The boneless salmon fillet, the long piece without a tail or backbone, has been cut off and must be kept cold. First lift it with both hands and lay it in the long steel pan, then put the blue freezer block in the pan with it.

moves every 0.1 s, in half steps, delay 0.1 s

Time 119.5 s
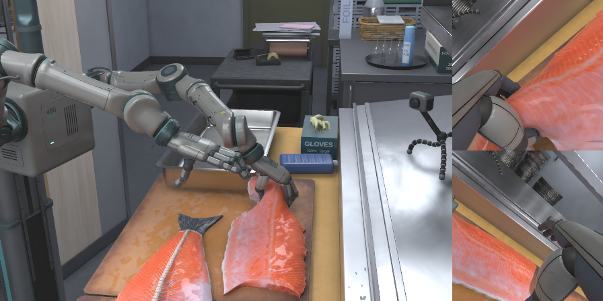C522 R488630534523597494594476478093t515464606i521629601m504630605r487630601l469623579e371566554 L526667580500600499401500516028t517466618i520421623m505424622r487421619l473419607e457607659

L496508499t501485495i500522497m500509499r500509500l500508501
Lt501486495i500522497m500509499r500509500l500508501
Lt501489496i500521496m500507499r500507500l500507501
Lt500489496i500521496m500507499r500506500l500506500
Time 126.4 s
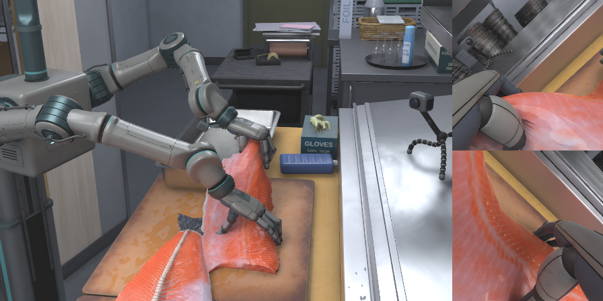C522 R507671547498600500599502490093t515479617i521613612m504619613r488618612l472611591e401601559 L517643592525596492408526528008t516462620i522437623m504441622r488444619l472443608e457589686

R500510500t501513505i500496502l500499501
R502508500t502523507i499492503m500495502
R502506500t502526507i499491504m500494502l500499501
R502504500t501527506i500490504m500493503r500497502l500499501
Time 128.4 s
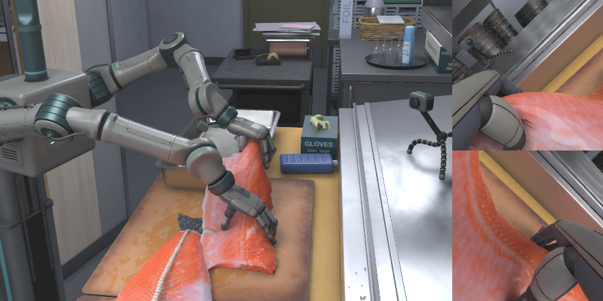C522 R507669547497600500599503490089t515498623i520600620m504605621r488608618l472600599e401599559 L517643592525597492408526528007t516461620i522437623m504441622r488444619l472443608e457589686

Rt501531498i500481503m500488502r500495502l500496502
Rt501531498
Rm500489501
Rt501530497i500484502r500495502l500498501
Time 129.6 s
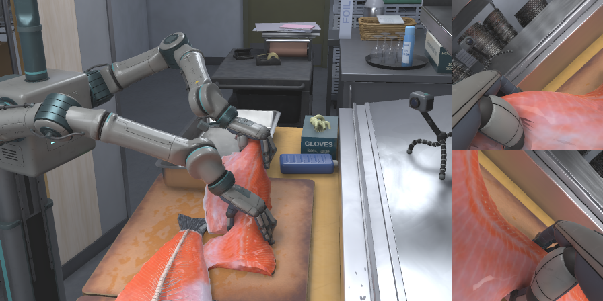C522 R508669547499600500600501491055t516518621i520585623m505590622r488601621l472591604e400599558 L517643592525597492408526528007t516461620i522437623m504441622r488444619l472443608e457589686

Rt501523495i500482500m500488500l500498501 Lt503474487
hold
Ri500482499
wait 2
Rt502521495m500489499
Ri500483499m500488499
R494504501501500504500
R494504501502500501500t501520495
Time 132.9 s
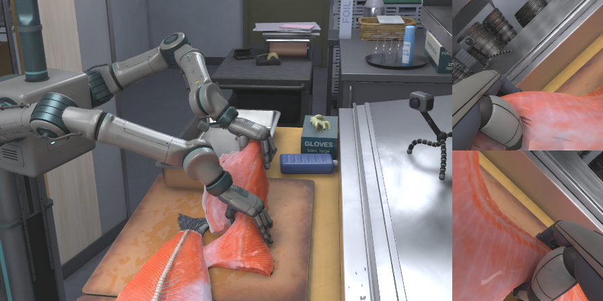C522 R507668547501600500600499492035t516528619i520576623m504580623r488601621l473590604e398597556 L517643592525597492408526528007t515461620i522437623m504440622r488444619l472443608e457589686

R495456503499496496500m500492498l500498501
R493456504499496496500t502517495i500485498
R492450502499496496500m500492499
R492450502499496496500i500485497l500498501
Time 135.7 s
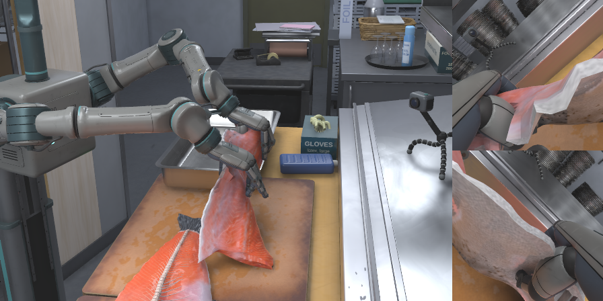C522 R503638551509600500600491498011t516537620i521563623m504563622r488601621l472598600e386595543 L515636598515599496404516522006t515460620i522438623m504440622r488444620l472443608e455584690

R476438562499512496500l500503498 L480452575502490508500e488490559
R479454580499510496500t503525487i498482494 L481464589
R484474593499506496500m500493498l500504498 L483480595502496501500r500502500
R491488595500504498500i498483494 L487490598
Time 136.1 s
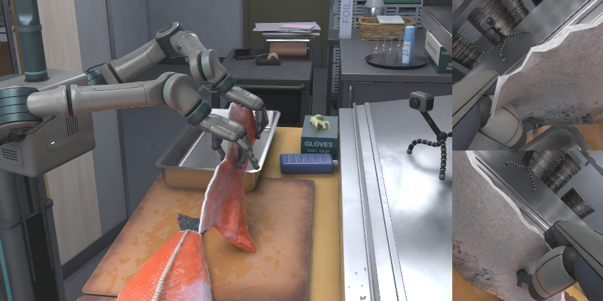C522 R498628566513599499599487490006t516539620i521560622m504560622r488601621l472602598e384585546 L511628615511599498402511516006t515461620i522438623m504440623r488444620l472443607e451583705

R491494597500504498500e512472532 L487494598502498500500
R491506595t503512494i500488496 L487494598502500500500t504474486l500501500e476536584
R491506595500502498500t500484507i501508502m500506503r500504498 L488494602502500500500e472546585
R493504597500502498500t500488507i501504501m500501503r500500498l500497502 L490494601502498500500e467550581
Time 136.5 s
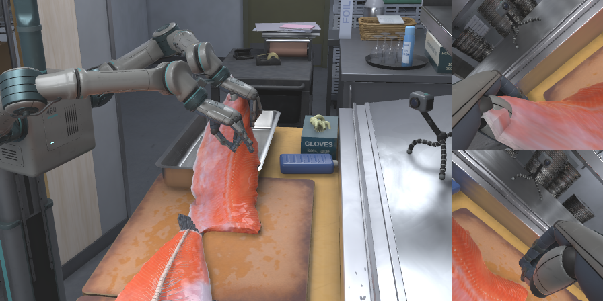C522 R497627586514599498598485488000t515549616i521556621m504556620r488601621l472603597e387579554 L509628636513599500402512516006t516461620i522438623m505441623r487444620l472444607e446591724

R492502599500502498500i500497499m500500502 L488498602502498500500
R491500597500502498500t500497502i500497500m500496501r500497499 L488496600502500500500m500508496
R491498595500504498500t500501500i500501500m500495500r500496500l500498501 L488494600502500500500
R493500595t500503500i500503501m500495500r500495500l500497502e520486557 L488496600502498500500
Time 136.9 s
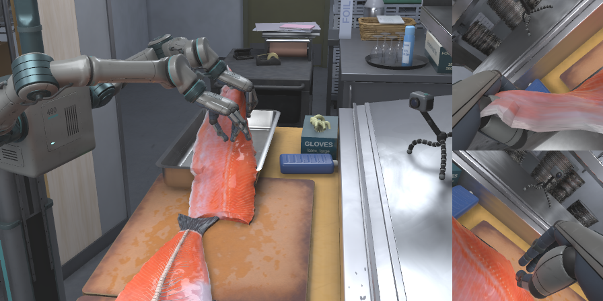C522 R496628608516599497598484486004t515537622i521556621m504556623r488600619l472600599e391574566 L506628657514599502402514516006t517460620i522438623m505441622r487445620l472444607e437604740

R495500563i500497499r499495500 L492496568
R497500521m500498500r499495500l499500500 L498494525
Rt500502500r500495500l500497501 L500494500
Rt500503500i500504501r500495500l500497502
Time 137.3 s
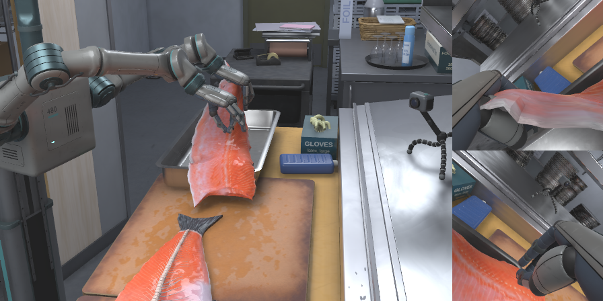C522 R495628619516599497598484485000t515540622i521554621m504552623r487594619l472598600e393573571 L505628669515599503402514515005t516460620i522438623m504442622r487445620l472444607e433611744

Rr500495500l500498501
R499498504t500503500r500495500l500503498
R499498502t501504498i500503501m500498499r500490500l500497501
Rt502515492i500495499m500495497r500479500l501486505 Lm500508497r500502499
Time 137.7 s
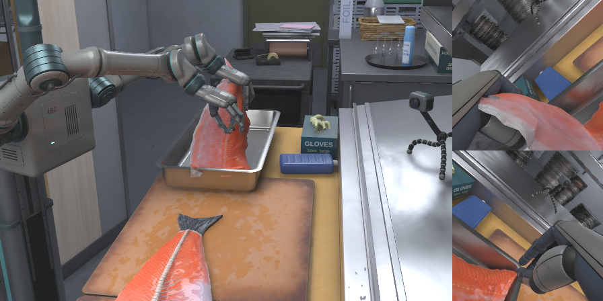C522 R495628619516599497598484485000t515543622i521559622m504552623r487588619l472597601e393573571 L505628669515599503402514515006t514460620i522438623m504441622r487444620l472444607e433611744

Rt504524485i499488496m501491495r500470500l501473507
Rt504524485i499486495r500472500l500466505 L500494498
Rt503520488i499487496l500470501 Lt505474486
Rt502518488i500488496 L498496500i498521493
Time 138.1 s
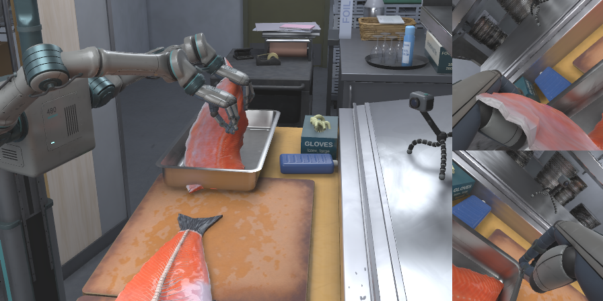C522 R495628618516599497598484485000t517550618i521558622m505549621r487557620l472566608e393573571 L505628669515599503402514515005t514460620i522439623m504441623r487444620l472444607e433611744

Rm499494497 Ll500501500
Lr501503499
Rt501513491i499491497m499496498
Rt500505497i499496499m500499500
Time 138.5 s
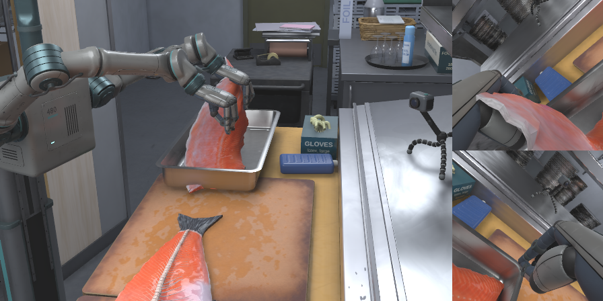C522 R495628618516599497598484485000t516551617i522558622m504547621r487552620l472554607e393573571 L505628669515599503402514515005t514461620i521439622m504441623r487444620l472444607e433611744

Rt500498501i500503501m500505502r499505501l498505501
Rt497470508i501529501m497532505r498534502l492529500
Rt499426498i502554493m498561498r497566490l493555486
Rt498420489i500568477m500575483r497571478l496560472
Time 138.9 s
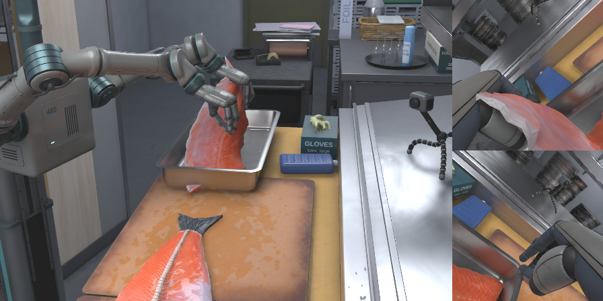C522 R495628618516599497598484485043t514523625i523584624m501576626r485584622l465580607e393573571 L505628669515599503402514515005t514461620i521439622m504441623r488444620l472445607e433611744

Rt499442483i499548476m503556477r502547478l502543471
Rt498473483i498522484m503529482r504520486l503520480
Rt501490491i499506493r503507495l503506492
Ri500504496m500503497l501502496
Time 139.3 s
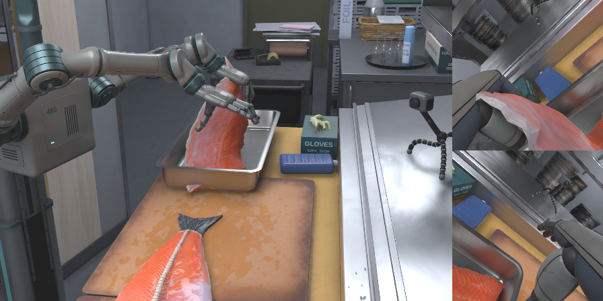C522 R495628618516599497598484485093t513463607i522631601m504631604r487631600l468623578e393573571 L505628669515599503402514515005t514461620i521439622m504441623r488444620l472445607e433611744

Rt502499498i500502497m500501499
R498500500t499501500i500497501m500498501r500498501l500500501 L499496504
R495500503t500501500m500498502l501498503 L500500516500500502500
R492502508 L501506531
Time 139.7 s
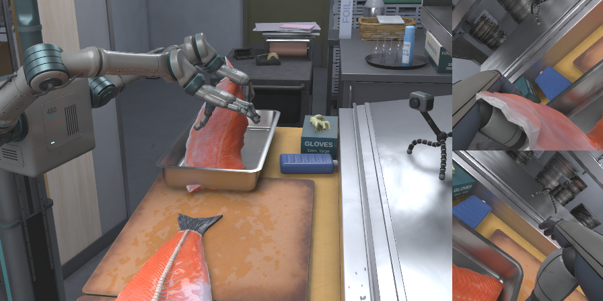C522 R495628619516599497598484485093t514463606i522630600m504631604r487631601l468623578e392573571 L505628671515599503402514515005t514461620i521439622m504441623r488444620l472445607e432612745

R487502514500502502500t501501500l500500501 L505512544500502502500t505473486
R484504518500504502500 L505516554
R479506524500504502500 L505520563
R477508524 L506524566500500500500m501508496
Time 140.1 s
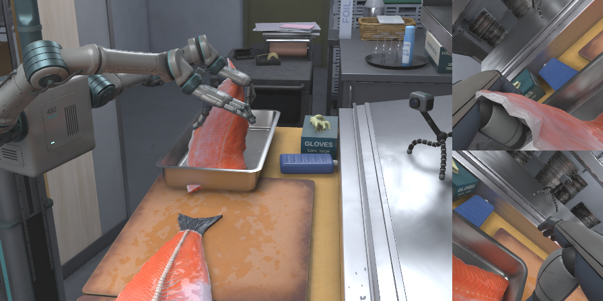C522 R491629622515599497597485483093t515464606i522629601m504630605r487630601l468623579e392571574 L507633682515599504402514516005t514461621i521440622m504442622r488444620l472445607e427623749

R475506525500502502500 L506526565
R477506524e498494507 L505526561500500502500t505472485
R481504521 L503526555
R485504516 L503524547500500502500
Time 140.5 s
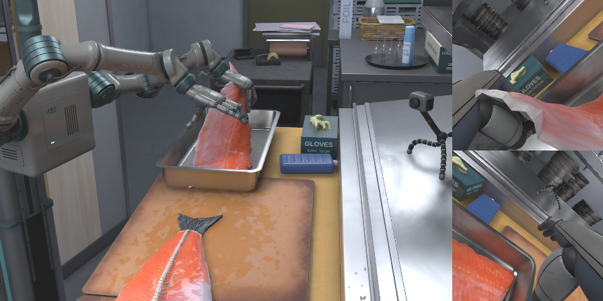C522 R487631628514599497597486482093t515464606i522629601m504630605r487630601l468623579e391569576 L508640696515599504402514517005t515461621i520440622m505442622r488445620l472445607e419634751

R488502511 L502518534
R493500506 L501510522
R496500501
hold
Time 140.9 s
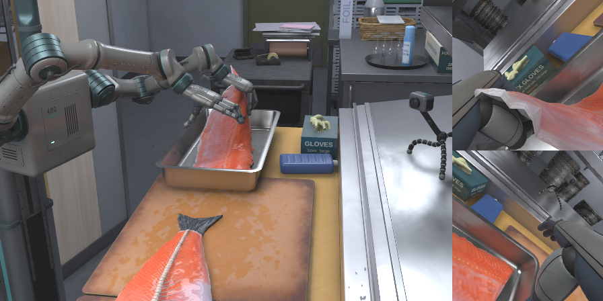C522 R485631629514599497597486482093t515464606i522629601m504630605r487630601l468623579e391569577 L509643701515599505402514517005t515461621i520440622m505442622r488445620l472445607e416637751

hold
L498496500
L498496500
hold
Re512520483
Re522540466
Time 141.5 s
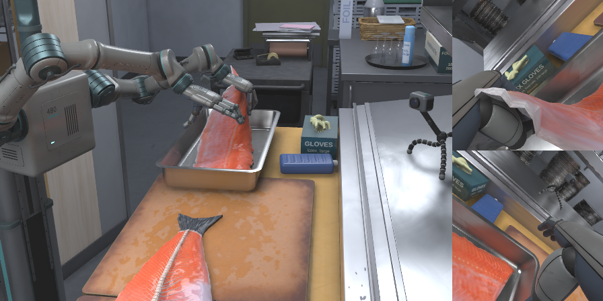C522 R485631629514599497597486482093t515464606i522629601m504630605r487630601l468623579e392570575 L509643701515599505402514517005t515461621i520440622m505442622r488445620l472445607e416637751

R500502498e526550463
Re527554467
Re525558469
Re524560473
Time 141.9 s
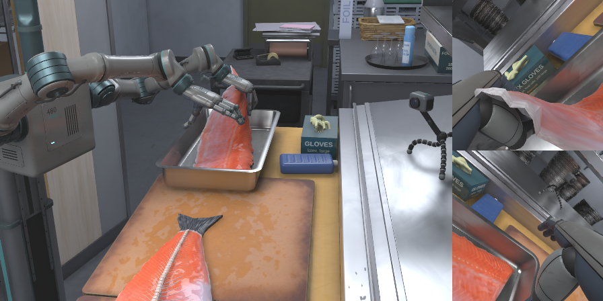C522 R485631629514599497597486482093t515464606i522629601m504630605r487630601l468623579e397582567 L509643701515599505402514517005t515461621i520440622m505442622r488445620l472445607e416638751

R499502502i500499501r500497503l501498503e525556485
R503512512t500504503i500497502m500498501e520540499
R506520525500498498500t500501501i500499501m500499501
R507526537t500505504i500496502m500497501
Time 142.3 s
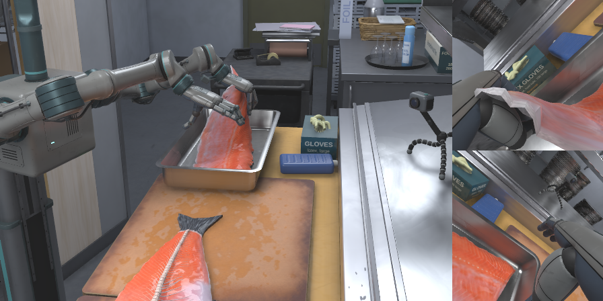C522 R486633631514599498597486482093t515466607i522627602m504629605r487628603l469621581e402591567 L509643701515599505402514517005t515461621i520440622m505442622r488445620l472445607e416637751

R511532543499498496500t500501500i500499500m500499500
R513540550499496496500t500505503i500497502m500499501
R516542554499496496500t500508505i500496502m500498501e523524542
R517546558499496496500t500502501i500501500m500501500e524530548
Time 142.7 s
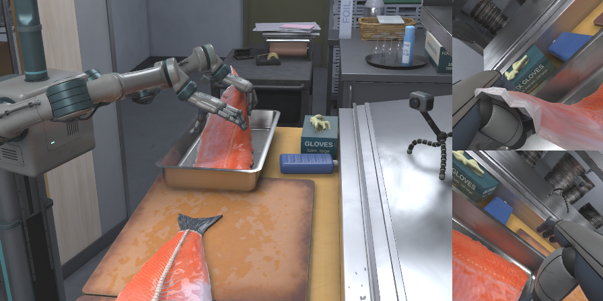C522 R489641641516599497597483485093t515469609i521625603m504628606r487627604l469621582e406594575 L509643701515599505402514517005t515461621i520440622m505442622r488445620l472445607e416637751

R515548558501496496500t500497498i500502500m500500501e521526550
R516552554m500500501e518530549
R515554544501498504500e516534546
R514560530501498512500e515540542
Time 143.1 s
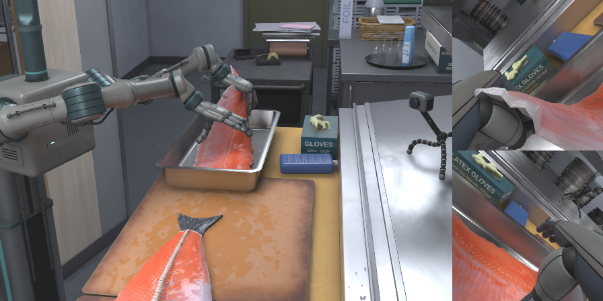C522 R493652653518598498598482487093t515468609i521626604m504627607r487627604l469621582e410601586 L509643701515599505402514517005t515461621i520440622m505442622r488445620l472445607e416637751

R510566516502498516500e512542532
R508562506504500516500e507538521
R502554500503500514500e505532513
R496544499501500512500
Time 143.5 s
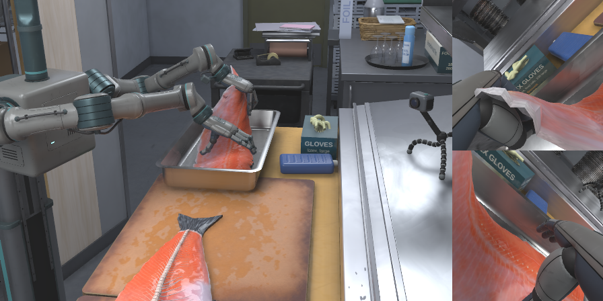C522 R495666657505600499599495487093t515468608i521626604m504627608r487627604l469621582e412609592 L509643701515599505402514517005t515461621i520440622m505442622r488445620l472445607e416638751

R494534500500500508500
R492524500502500508500
R490516500501500506500
R494510500i500499500
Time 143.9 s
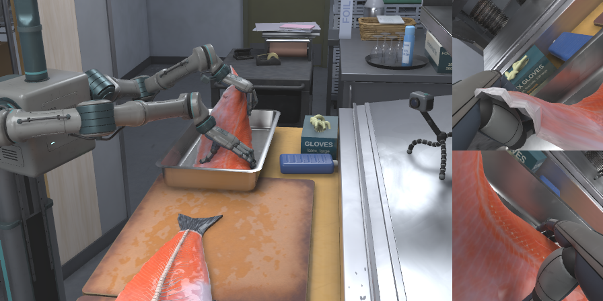C522 R494672657499600500599501487093t515467608i522627603m504629606r487627604l469621582e413612593 L509643701515599505402514517005t515461621i520440622m505442622r488445620l472445607e416638751

hold
Ri499498501m500497502
Ri499497501
R498508499m499496502
Rt499504503i500495504m499495504r500497503l501497504
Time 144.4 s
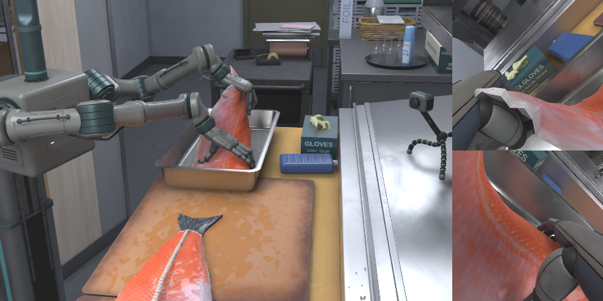C522 R493673657499600500599501487093t515466607i521626603m504629606r487627604l469620582e413612593 L509643701515599505402514517005t515461621i520440622m505442622r488445620l472445607e416638751

R498506499t500505504r500496504l502496505
R498504499r500496504l502496505
R500504498i500495504m500494504r500494504l501496504
R500502498t499505504i500494504m500494504r500494504
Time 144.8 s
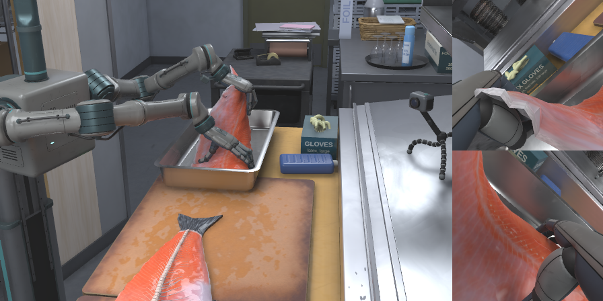C522 R493672657499600500599501487093t516468609i521623606m504627608r488624607l471616587e413611593 L509643701515599505402514517005t515461621i520440622m505442622r488445620l472445607e416638751

R498502499i500495504m500494504
R498500499t500499499m499494504
Rm499494504
Rt500502501m499498501r500496503l500498502
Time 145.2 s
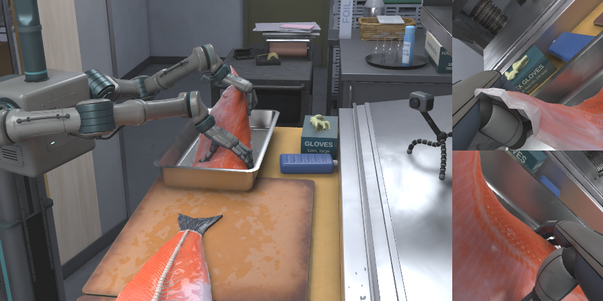C522 R493671657499600500599501487093t515469609i522620609m505624611r488620610l471614588e413611593 L509643701515599505402514517005t515461621i520440622m505442622r488445620l472445607e416638751

Rt500512507i499492503m499496501r500496503
R498504499501500504500t500522511i499487505m499492502l500498502
Rt501520510i499487506m499492504r500495503l500497502
Rt501517508
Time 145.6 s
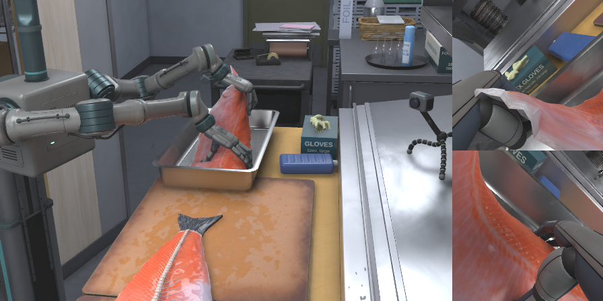C522 R493671657498600500599502488093t515479615i521613612m504619612r488618612l471612591e413611593 L509643701515599505402514517005t515461621i520440622m505442622r488445620l472445607e416638751

Rt501514507i500492504m500495503
Rt501514505r500497502l500499501
R502512500t501521507i500490504m500493503r500496502l500498502
R502510500t501525508i500489504m500491504r500496503
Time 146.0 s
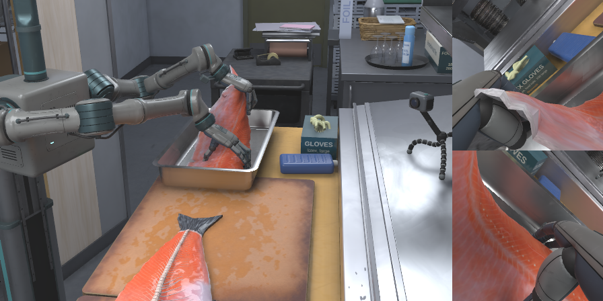C522 R493670657497600500599503488093t515481618i521609614m504618614r488615614l471609593e413611593 L509643701515599505402514517005t515461621i520440622m505442622r488445620l472445607e416638751

R501508498t501527507i500488504m500491504r500496503l500497502
R501508498t501527505r500497502
R501506498i499490503m500494503r500497501l500498501
R501506498t501526503i499489503m500493503r500496502l500498502
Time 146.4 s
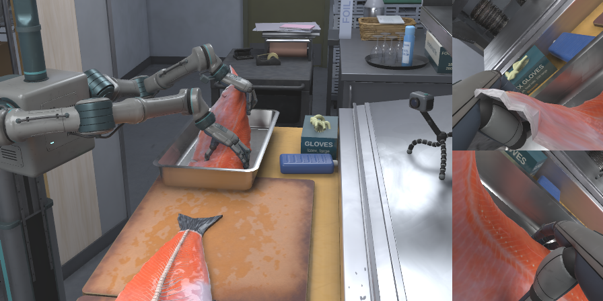C522 R493669657497600500599503488093t515488621i522605616m504612617r488612616l472606595e413610593 L509643701515599505402514517005t515461621i520440622m505442622r488445620l472445607e416638751

R501506498t501525503i499488504m500492504r500496502l500497503
R501506498t501525502i499488504m500492503r500496502l500497503
Rt501524502i499487504m500492503r500496502l500497502
Rt501525501i500486504m500491503r500495502l500497502
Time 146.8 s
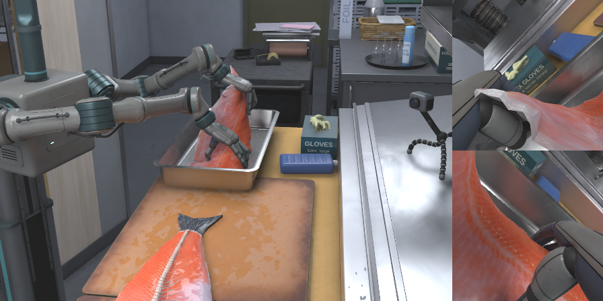C522 R493669657497600500599503488093t515493622i521603618m504609619r488609618l472603598e412610593 L509643701515599505402514517005t515461621i520440622m505442622r488445620l472445607e416638751

Rt501525501i500486504r500495502l500497502
Rt501525501i500486504m500491503r500495501
Rt501528501i499481504m500486504r500492501l500496502
R500508498t501530501r500490501l500495502
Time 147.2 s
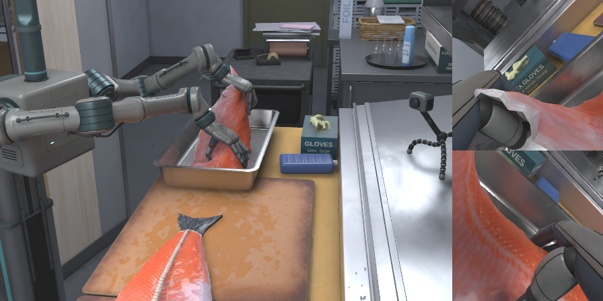C522 R493668657498600500599502488092t515496622i521600620m504606621r488605619l472599600e412610593 L509643701515599505402514517005t515461621i520440622m505442622r488445620l472445607e416638751

R500508498t501530501i499482503m500487503l500496502
Rt501531500i499482503m500487502r500492501l500496502
Rt501531499
Rm500489501
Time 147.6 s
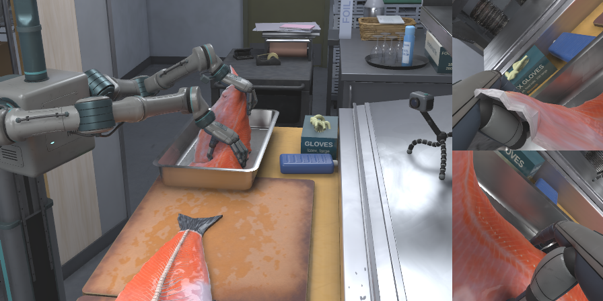C522 R493668657498600500599502488083t515500623i521595621m504601623r488599619l472594602e412609593 L509643701515599505402514517005t515461621i520440622m505442622r488445620l472445607e416638751

Rt501531498i500483502m500489501r500494501l500498501
Ri500483502m500488501
Rt501531498i500482502l500498501
Rt501531497
Rm500489500l500498501
Rt502531496i499483501m500488500r500496501
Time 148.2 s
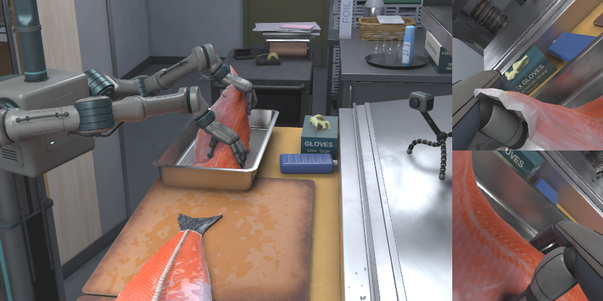C522 R493668657499600500599501488077t515503623i521591622m504597623r488597620l472592603e412609593 L509643701515599505402514517005t514461621i520440622m505442622r488445620l472445607e416638751

Rt502530496i499482501m500488500l500497501
Rt502530496i499482501m500488500l500496501
Rt501529495i500481501m500487500l501495502
R500510498t501529495l501495502
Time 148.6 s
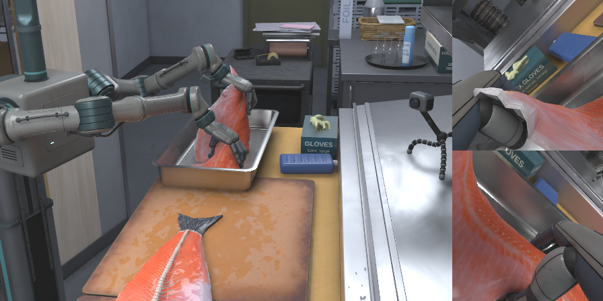C522 R493668657498600500599502488066t516509623i520588623m504592622r488595620l472590604e412609593 L509643701515599505402514517005t514461621i520440622m505442622r488445620l472445607e416638751

Ri500481500m500489500
R498508500t501527495m500490500l500495502
Ri500483499m500490499
Rt501526495i500483499l500498501
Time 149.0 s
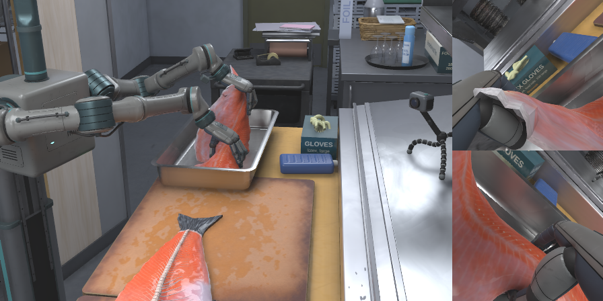C522 R493668657499600500599501488057t516514622i521584623m505588622r488593621l472587605e412609593 L509643701515599505402514517005t514461621i520440622m505442622r488445620l472445607e416638751

Rt501526494i500482499m500490500
Rt501526494m500490500
hold
Rt501524494i500482498m499490500
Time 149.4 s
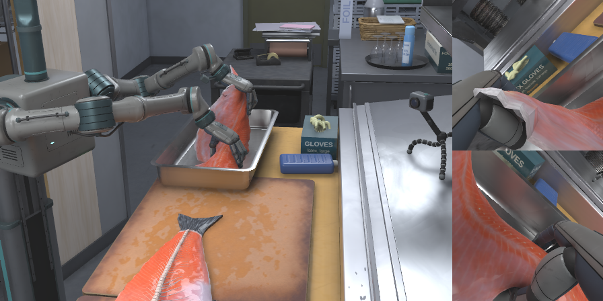C522 R493668657499600500599501488050t516518621i521581623m505585622r488593621l472587605e412609593 L509643701515599505402514517005t514461621i520440622m505442622r488445620l472445607e416638751

hold
Rt501523494
Rt501523493i499482497m500490499
Rt501523493m500490499
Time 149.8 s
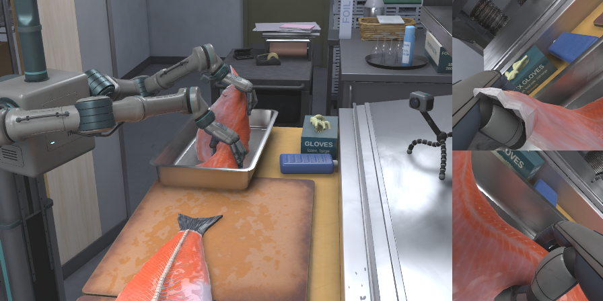C522 R493668657500600499599500488044t517521621i521578623m504582622r488593621l472587605e412609593 L509643701515599505402514517005t514461621i520440622m505442622r488445620l472445607e416638751

Rt501523493i500482497m500490499
hold
Rt501521494i500483498m499490500
R496506499502500501500
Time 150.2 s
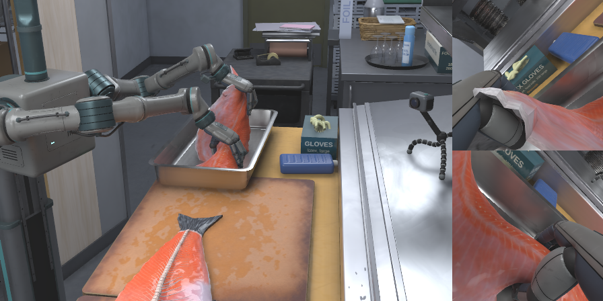C522 R493668657499600499599500488038t517525620i521576623m505580622r488593621l472587605e412609593 L509643701515599505402514517005t514461621i520440622m505442622r488445620l472445607e416638751

Rt501521493e503512495
Rt501522493i500482497m500491499
Rm500491499
Rt501522493i500481497m500489499
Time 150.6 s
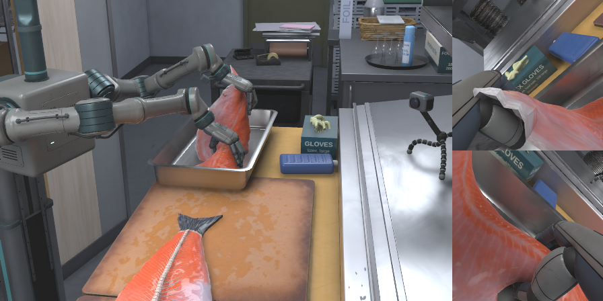C522 R493668657501600500599499488035t517526620i520574623m505577622r488593621l472587605e412610592 L509643701515599505402514517005t514461621i520440622m505442622r488445620l472445607e416638751

Rt501522493
Ri500482497
Rt501522493i500482497m500490499
Ri500482496
Rt501521493i500482496m500490499
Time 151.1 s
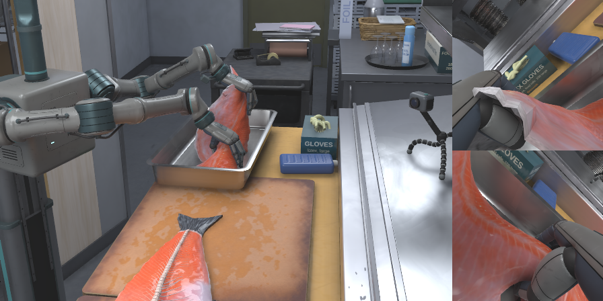C522 R493668657501600500599499488028t517530619i520571623m505574622r488593621l472587605e412610592 L509643701515599505402514517005t514461621i520440622m505442622r488445620l472445607e416638751

Ri500482496
Rt501520492
Ri500483496m499491499
hold
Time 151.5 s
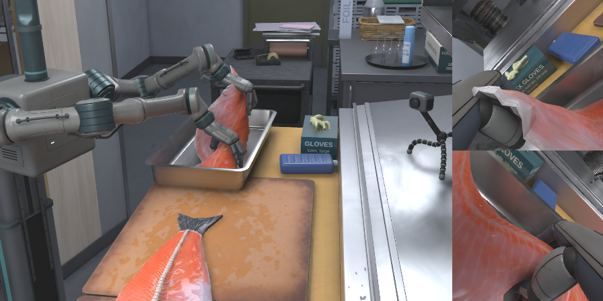C522 R493668657501600500599499488021t517534618i521568622m505571621r488593621l472587605e412610592 L509643701515599505402514517005t514461621i520440622m505442622r488445620l472445607e416638751

Rt501517494i500484496
Ri500484496
Rt501517495m500493499
Rt501517494i500484496m500493499
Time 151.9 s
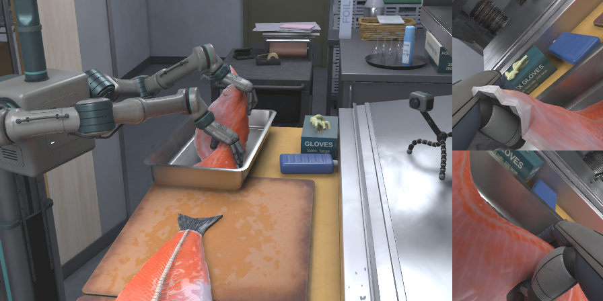C522 R493668657500600500599499488017t517535617i521566622m504569621r488593621l472587605e412610592 L509643701515599504402514517005t514461621i520440622m505442622r488445620l472445607e416638751

Rm500493499
hold
Ri499485496
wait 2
Rm500494499l500498500
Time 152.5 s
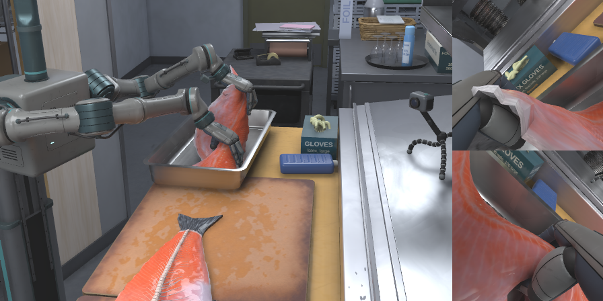C522 R493668657500600500599500488016t517536618i521565622m504568621r488593621l472587605e413610592 L509643701515599504402514517005t514461621i520440622m505442622r488445620l472445607e416638751

hold
Rl500499500
Rl500504499
Rl500505499
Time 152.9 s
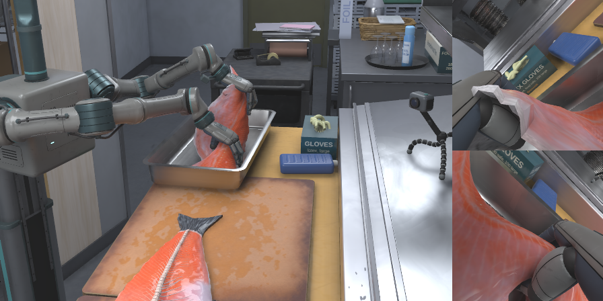C522 R493668657500600500599500488015t516536618i521564622m504567621r488593621l472587605e413610592 L509643701515599504402514517005t514461621i520440622m505442622r488445620l472445607e416638751

Rl500503499
Rt502517494i499485496
hold
Rm500494499l500502500
Ri500485496
hold
Rt502518493
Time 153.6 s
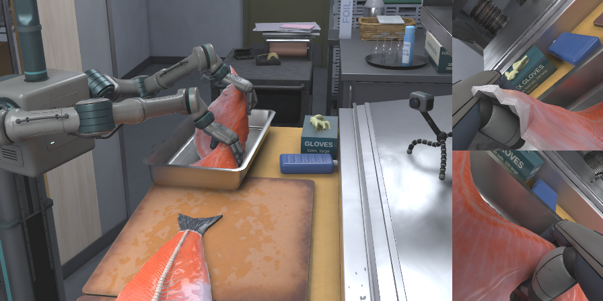C522 R493668657500600500599500488014t516536618i520564622m504566621r488593621l472591603e412610592 L509643701515599504402514517005t514461621i520440622m505442622r488445620l472445607e416638751

Rl500499501
hold
hold
Rl500498501
hold
hold
Rl500498501
hold
hold
hold
hold
Rl500498501
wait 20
